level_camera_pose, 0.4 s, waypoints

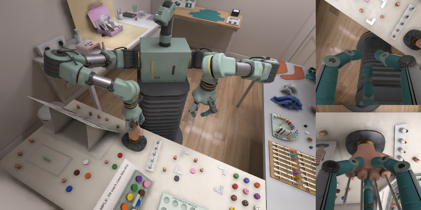R -87 675 480, 5 100 -2, 58 -4 -82, 25, tips 0 -18 145, 14 7 145, -25 13 146. L 206 521 449, 0 100 0, -78 0 -62, 28, tips 0 22 147, 19 -11 147, -19 -11 147. Base. Camera 844, 4 73 68, 100 -6 0
R478669370505600498558496418025t500500500i500500500m500500500 L552630362500600500422500438028t500500500i500500500m500500500 B500500500

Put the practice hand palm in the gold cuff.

R478675370505600498558496418010t500501500i499501500m503498499 L552630362500600501421501439028
